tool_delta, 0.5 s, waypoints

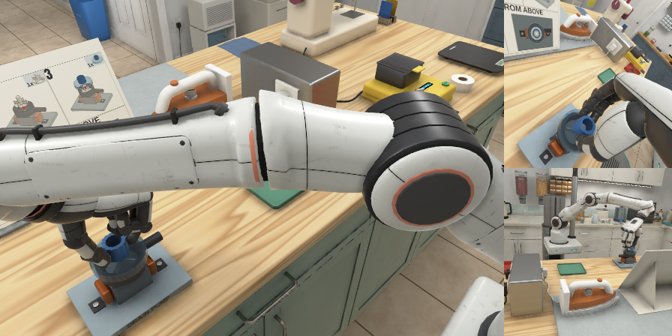R -230 488 409, 0 100 0, 45 0 89, 32, tips 20 39 177, 35 93 179, 8 92 177, -15 61 79, -31 59 72. Base. Camera 617, -1 64 77, 100 2 0

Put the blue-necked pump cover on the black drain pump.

R501500502500500441513t501494500i499507499m500509500r500497508l501497507 B500500500
